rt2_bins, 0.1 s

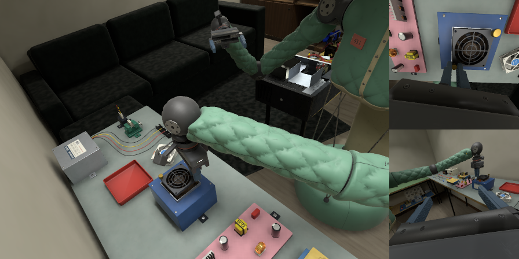R 601 -232 271, 26 96 -7, 97 -26 2, 110. L 918 188 135, 0 0 -100, 16 -99 0, 12. Camera 991 620 670, -16 -74 -65, -93 34 -15

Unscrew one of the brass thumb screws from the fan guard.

0 128 128 128 128 128 128 0 128 128 128 128 128 166 255
